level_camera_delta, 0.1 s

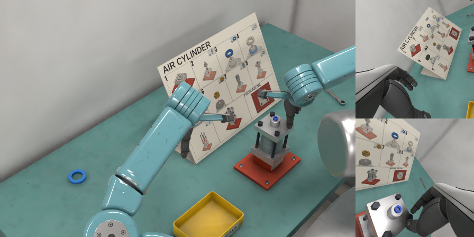R 298 835 950, 0 100 -1, 35 1 94, 7, tips 14 32 124, 15 63 125, 7 44 64. L 6 773 806, 0 100 0, 27 0 -96, 63, tips 15 -8 125, 21 -86 126, 4 -86 126. Base. Camera 1005, 0 66 75, 100 0 0

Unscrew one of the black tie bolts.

R500499499500562499497t502503499i500500500m500500500 L500500500500500500501t500500500i500500500m500501499 B500500500
